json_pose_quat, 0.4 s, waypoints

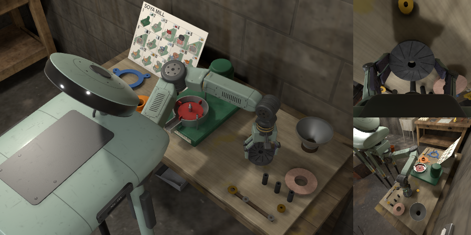R 622 -271 70, 0 0 -100, 61 -79 0, 98. Base. Camera -303 -647 1285, 53 45 -72, 61 -79 -5
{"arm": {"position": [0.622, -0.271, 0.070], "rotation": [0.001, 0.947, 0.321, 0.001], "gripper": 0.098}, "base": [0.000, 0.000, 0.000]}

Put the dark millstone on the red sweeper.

{"arm": {"position": [0.623, -0.145, 0.149], "rotation": [0.001, 0.946, 0.325, -0.003], "gripper": 0.088}}
